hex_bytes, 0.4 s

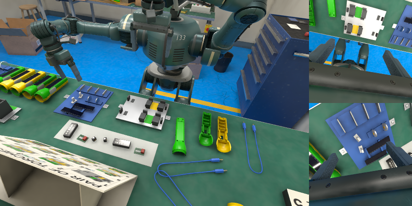R -352 451 642, 27 96 -8, 83 -28 -48, 110. L 3 263 562, 0 100 0, -96 0 27, 110. Base. Camera 571, 4 67 74, 100 -6 0

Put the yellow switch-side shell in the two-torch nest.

7378E68429517EB77B000800800800800800800000800800800
